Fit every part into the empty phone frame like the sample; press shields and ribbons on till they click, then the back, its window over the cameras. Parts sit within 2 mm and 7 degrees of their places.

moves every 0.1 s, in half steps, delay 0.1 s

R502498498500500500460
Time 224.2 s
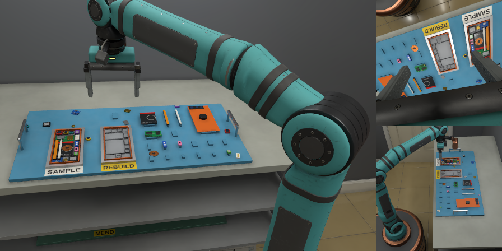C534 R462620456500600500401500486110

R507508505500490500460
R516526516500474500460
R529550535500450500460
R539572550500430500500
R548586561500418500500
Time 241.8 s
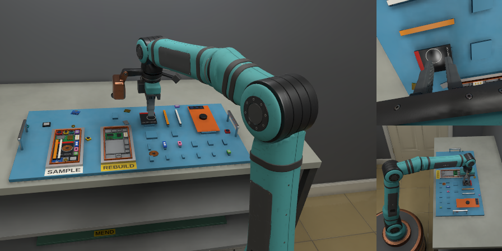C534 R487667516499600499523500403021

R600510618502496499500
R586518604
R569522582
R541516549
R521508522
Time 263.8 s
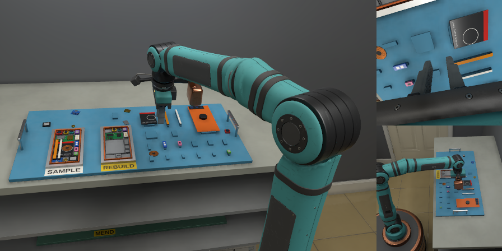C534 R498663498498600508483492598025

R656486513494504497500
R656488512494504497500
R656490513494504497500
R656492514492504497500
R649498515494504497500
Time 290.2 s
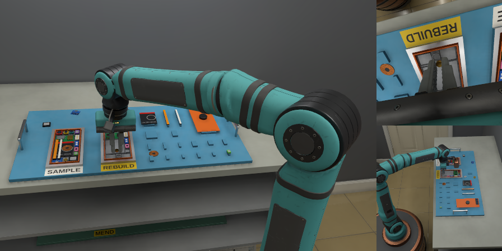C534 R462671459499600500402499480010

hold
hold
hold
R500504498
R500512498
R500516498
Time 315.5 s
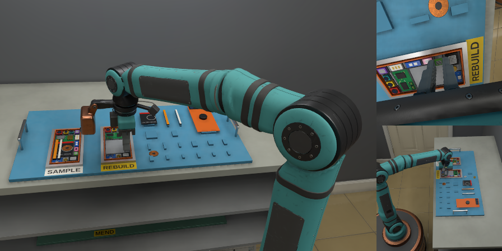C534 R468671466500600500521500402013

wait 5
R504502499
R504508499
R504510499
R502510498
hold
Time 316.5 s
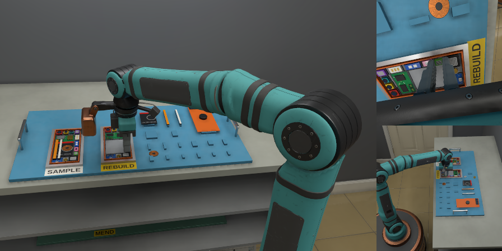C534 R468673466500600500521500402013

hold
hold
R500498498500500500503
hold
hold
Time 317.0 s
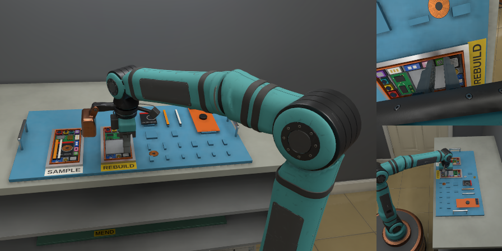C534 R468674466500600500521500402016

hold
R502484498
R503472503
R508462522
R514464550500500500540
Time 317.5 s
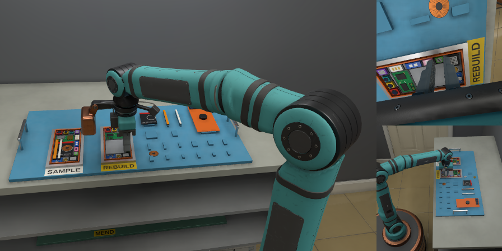C534 R468670467500600500521500402016

R522470587500500500540
R530478611500500500540
R532484626502500500540
R534492630502500500523
R533498632
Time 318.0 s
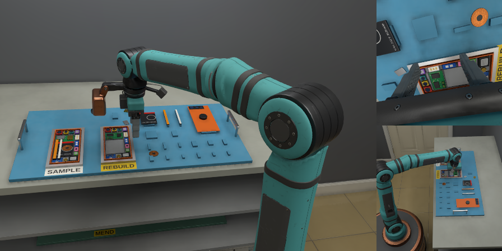C534 R473666490499600500521500402079

R534504630
R529514613
R524520589
R515516552
hold
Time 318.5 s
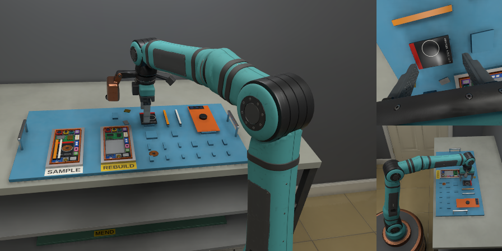C534 R479669512499600500521500402079

hold
hold
hold
R502510498
R502520498500502500500
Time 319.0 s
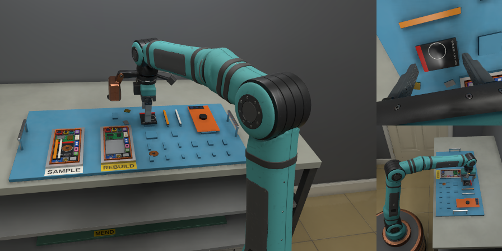C534 R479670513500600500521500402079

R502522498
R502516498
hold
hold
hold
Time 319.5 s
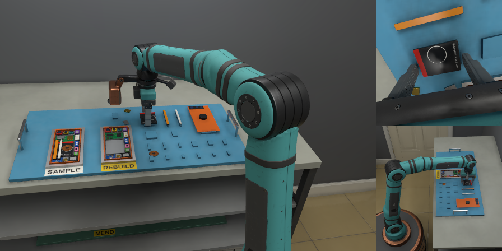C534 R479674513500600500520500402079

R502498498500500500490
hold
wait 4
R502486498
R499474496
R490464478
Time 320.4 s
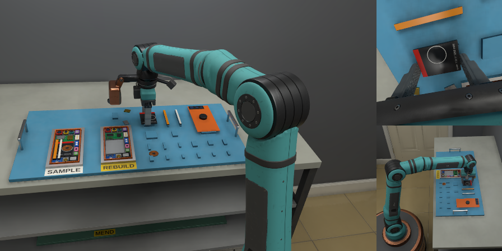C534 R479672513500600500520500402071

R477464452
R459470420
R446478397
R438486383
R437494379
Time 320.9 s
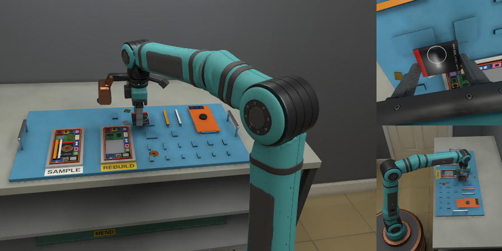C534 R470667497500600500520500402071

R437500379
R439508381
R448516397
R458522418
R476520450
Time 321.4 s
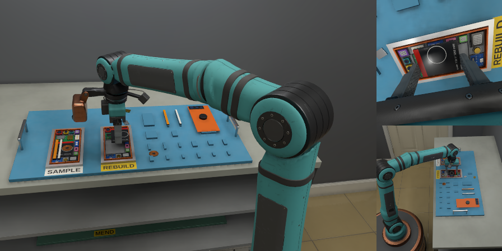C534 R458669474500600500520500402071

R489514475
hold
hold
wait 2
R502504498
R502512498
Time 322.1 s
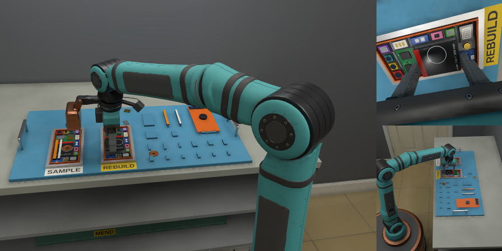C534 R456672471500600500520500402071

R502514498
R502510498
R502504498
hold
hold
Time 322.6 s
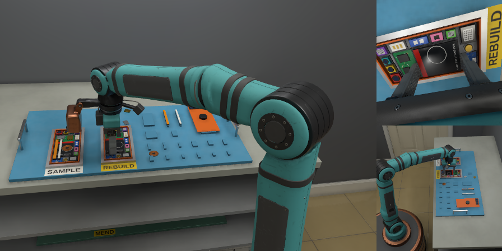C534 R456674471500600500520500402071

hold
hold
R502498498500500500503
hold
hold
hold
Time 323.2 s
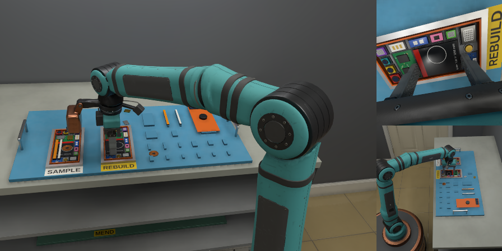C534 R456674471500600500520500402074

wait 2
R502482498
R507468497
R528460491
R558466485500500500460
R599480477500500500460
R622494472500500500460
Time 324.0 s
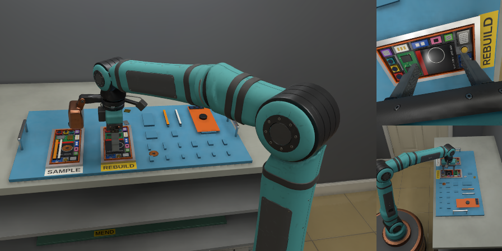C534 R462669470500600500520500402064

R623508470500500500460
R599516473500500500474
R560516484
hold
R509502498
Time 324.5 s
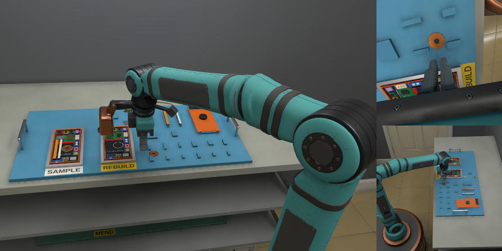C534 R482671465499600500520500402006

hold
hold
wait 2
R500512498
R500524498
R500528498
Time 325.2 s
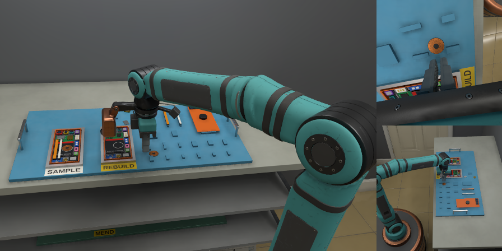C534 R483672465500600500520500402006

R502520498
R512510500
R524504503
R534500505
R542500505
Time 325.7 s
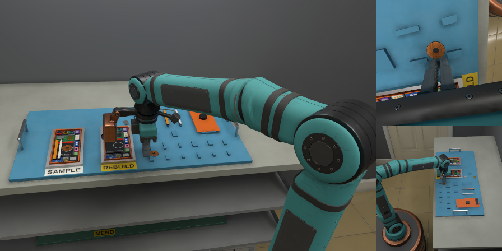C534 R484676465500600500520500402006

R544500505
R548500506
R554500507
R561500511
R569500512
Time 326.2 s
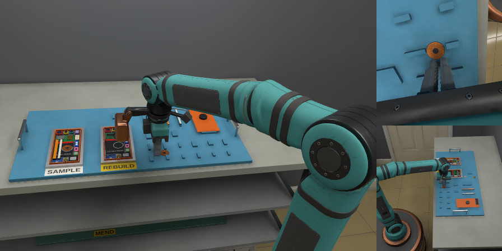C534 R494676467499600500520500402006

R576500516
R580500517
R580502518
R580502518
R582502519
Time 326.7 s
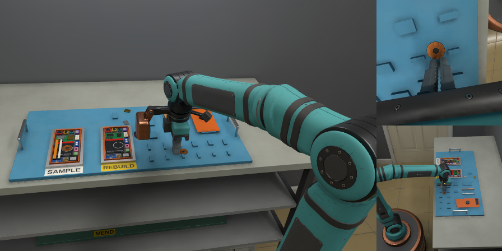C534 R509676470499600500520500402006

R584502517
R583502515
R581502515
R585502513
R587502514
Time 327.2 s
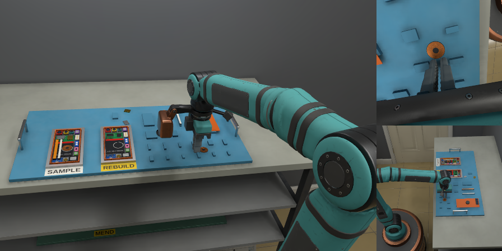C534 R526676474499600500520500402006

R585502513
R583502515
R581502515
R575502513
R567502512
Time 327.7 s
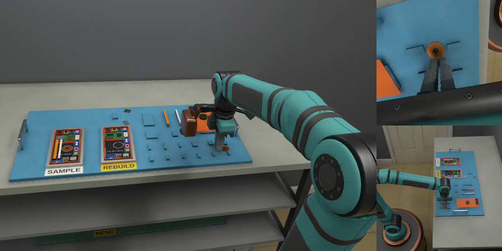C534 R544676477499600500520500402006

R549502508
R533502507
R516498503
R504494501
R498486498
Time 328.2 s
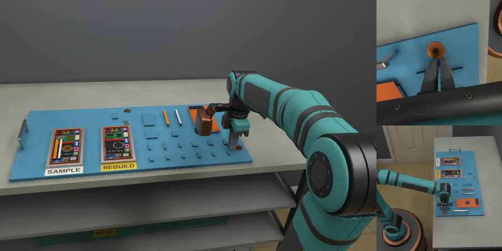C534 R553676479499600500520500402006

R498478498500502500506
R500478500500514500500
R503486505500532500500
R504494509500554500500
R506496513500570500500
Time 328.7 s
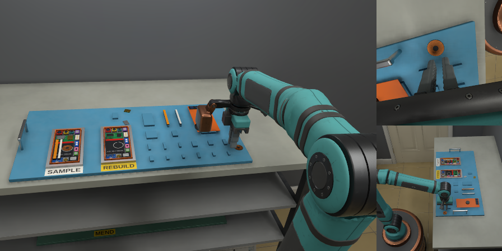C534 R553673480500600500510500400012

R505494514500578500500
R507494516502582500500
R507492515502582500500
R509494514502582499500
R507494515500582500500
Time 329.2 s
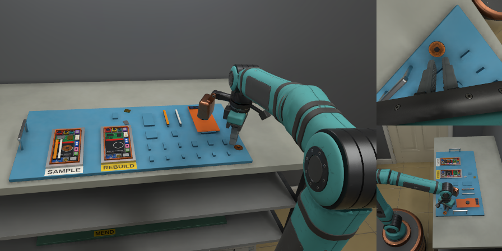C534 R554672483500600500453500412012

R508496514500580500500
R506496511500570500500
R506496508500556500500
R502496504500534500500
hold
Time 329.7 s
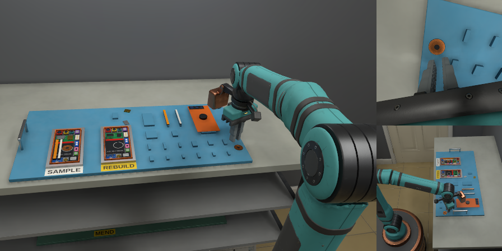C534 R555672486499600500415500447012

hold
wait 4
R498498499
hold
hold
hold
